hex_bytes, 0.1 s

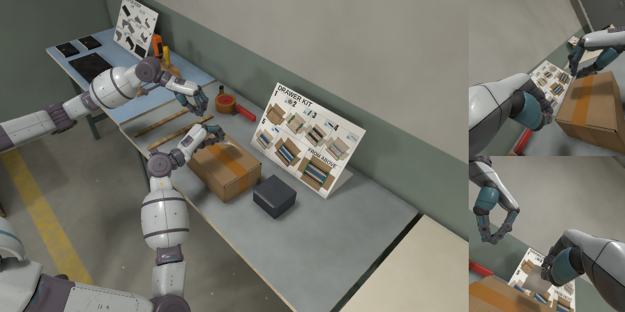R -70 800 891, 65 53 54, 42 -85 34, 0, tips 22 49 153, 29 65 155, 6 68 154. L -147 801 1050, 37 93 -5, -91 38 17, 0, tips 21 -50 152, 31 -65 155, 6 -63 154. Base. Camera 1009, 0 71 70, 100 0 0

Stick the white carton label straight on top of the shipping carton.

804797838800800800FEB800800800800800800800800800800800800800800800FFF800800800800800800800800800800800800
